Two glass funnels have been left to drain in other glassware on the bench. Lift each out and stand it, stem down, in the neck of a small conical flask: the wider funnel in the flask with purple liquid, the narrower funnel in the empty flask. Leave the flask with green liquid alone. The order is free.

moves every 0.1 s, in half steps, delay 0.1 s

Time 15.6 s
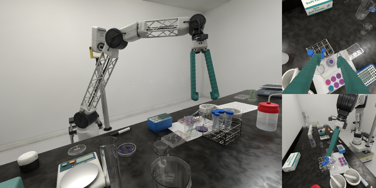C511 R579547417500595468400502506079e456446490

R411502433498474500500
R411502433498474500500
R411504433498474502500
R411504431498474502500
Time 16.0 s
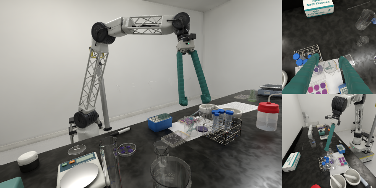C511 R560548403507594468401502486087e436436489

R413504433498474502500
R411502433498474502500
R411504433498474502500
R413506433498474502500
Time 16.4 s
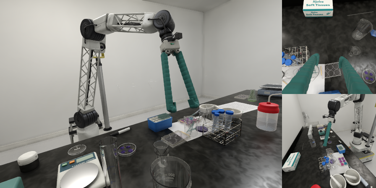C511 R541549388513594469406502466087e419430488

R413504435498474502500
R411508433498474504500
R411512433498474504500
R417524435496474502500
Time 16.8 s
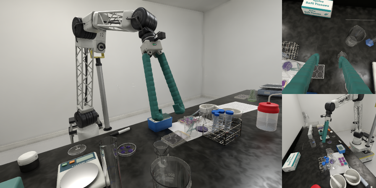C511 R522551373519594473415502448087e407428486

R423530443496476502500
R443530457496482502500
R462528472498488504500
R482516486498494504500
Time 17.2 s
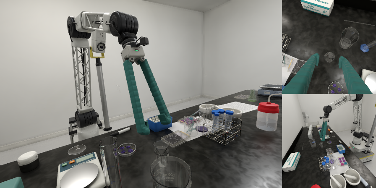C511 R510557364523594474423501436087e401427483

hold
hold
hold
R512516496
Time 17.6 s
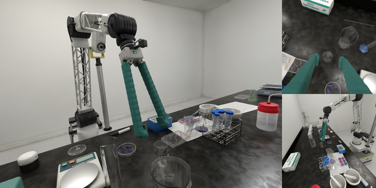C511 R509558363522594474424500435087e402427483

R522536492
R524554488
R520554486
R516548486
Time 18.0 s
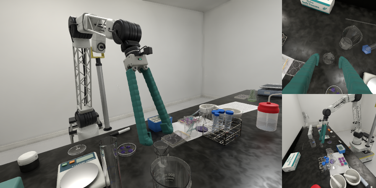C511 R513568361522594474424500435087e407429478

R510536490
R504518496
hold
hold
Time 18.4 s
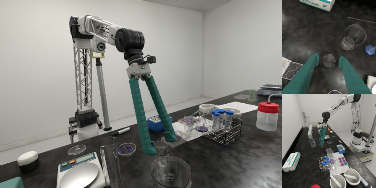C511 R515573360522594474424500435087e409430476

R498498500500500500465
hold
hold
hold
hold
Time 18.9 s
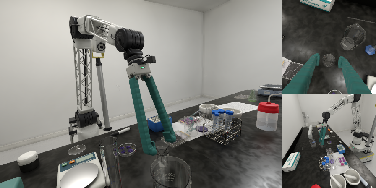C511 R515573360522594474424500435075e409430476

hold
hold
hold
hold
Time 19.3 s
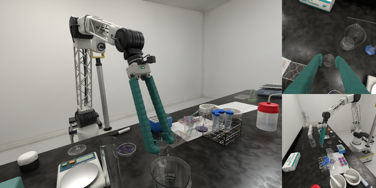C511 R515573360522594474424500435055e409430476

hold
R500488500500500500495
R500472500
R500456500
R500446500
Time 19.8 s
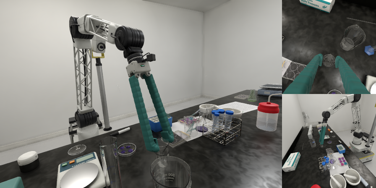C511 R515569360522594474424500435055e408430477

R500440500
R500444502
R500456500
R500470500
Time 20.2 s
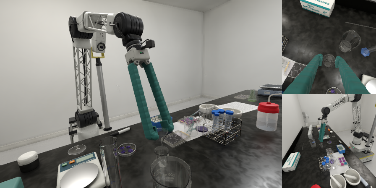C511 R515557360522594474424500435055e406429479

R500486500
hold
hold
hold
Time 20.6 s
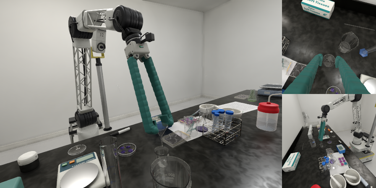C511 R515554360522594474424500435055e406429479

R512488512500494500500
R528476526500488500500
R549468545500480500500
R565470559500474500500
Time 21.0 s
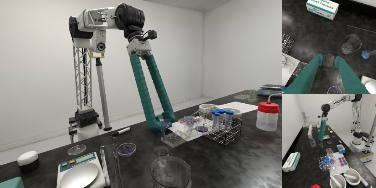C511 R521550365523594475429499429055e407428481

R575474569500470500500
R579480573500470500500
R579484573502470500500
R579484575502470498500
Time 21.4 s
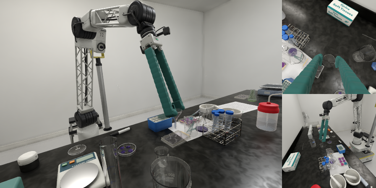C511 R537546380526594479446497416055e411429484

R579484573502470498500
R579482573502470498500
R579484573502470498500
R579484573500470498500
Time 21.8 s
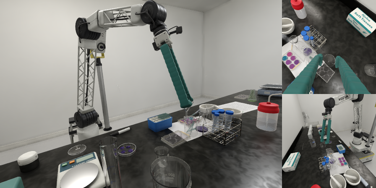C511 R554542396529594485465496406055e418430485

R579486573500472498500
R579490573502472498500
R577494573502470498500
R573500567502472498500
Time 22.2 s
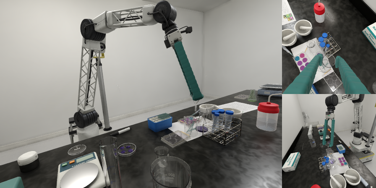C511 R571540412531595491485495401055e426433486

R557504553502478498500
R538506536502484496500
R518506516
R504500504500498498500
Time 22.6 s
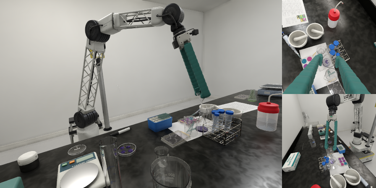C511 R580541420533594495497496400055e431435486

hold
hold
R500514500
R500530500
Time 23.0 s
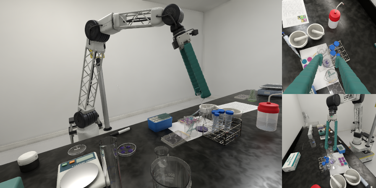C511 R580542420533594495497495400055e431435486

R498544498
R498546498
R498550500
R500548500
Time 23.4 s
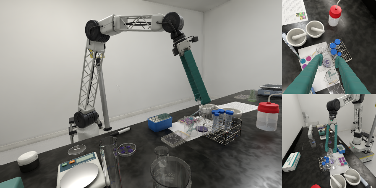C511 R580552420533594495497496400055e432435485

R500544500
R500536500
R498528500
R498516500
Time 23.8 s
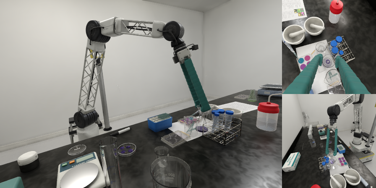C511 R580560420533594495497495400055e433436485

R500508500
hold
R500500500
hold
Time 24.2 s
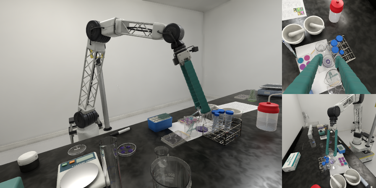C511 R580561420533594495497495400055e434436485

R498500500500500500518
hold
R500500500
hold
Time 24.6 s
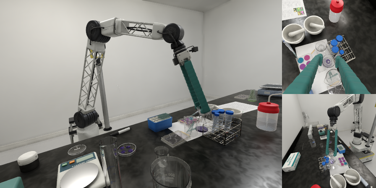C511 R580561420533594495497495400055e433436485

hold
hold
hold
hold
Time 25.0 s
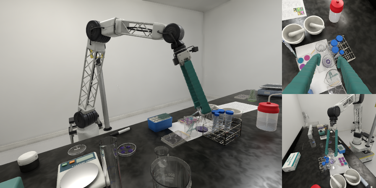C511 R580561420533594495497495400073e434436485

R500496500
R500478500
R498456500
R498432500
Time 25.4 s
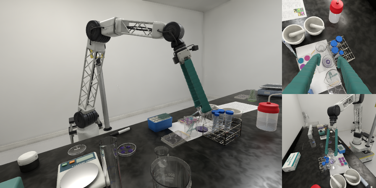C511 R580557420533594495497495400073e433435485

R500414500
R500406500
R500410500
R502430500
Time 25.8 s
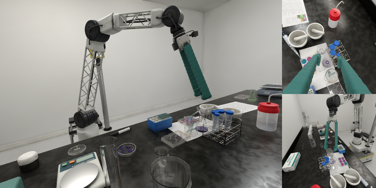C511 R579538420533594495497495400073e431435486

R500450500
R500476500
R500492498
hold
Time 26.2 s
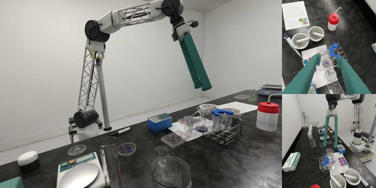C511 R580531420533594495497495400073e431435486

R500500500
hold
hold
hold
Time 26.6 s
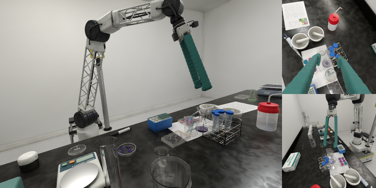C511 R580531420533594495497495400073e431435486

hold
hold
hold
hold
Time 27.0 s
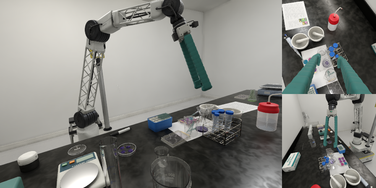C511 R580531420533594495497495400073e431435486

done
